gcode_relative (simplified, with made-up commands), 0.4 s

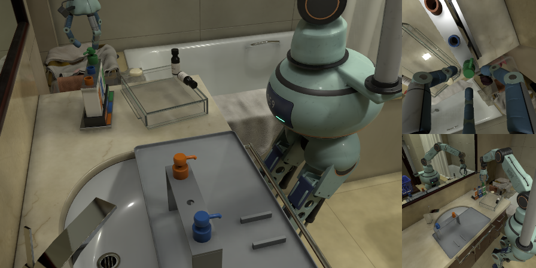R 548 -310 981, 0 1 -100, 36 -93 -1, 50, tips 0 -33 146, 29 16 147, -28 17 147. Base. Camera 604 863 1413, -27 -78 -57, -94 33 -1

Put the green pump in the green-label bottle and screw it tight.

G91 G1 X0.0 Y0.0 Z0.0 A-0.1 B-0.1 C47.1 S50.4
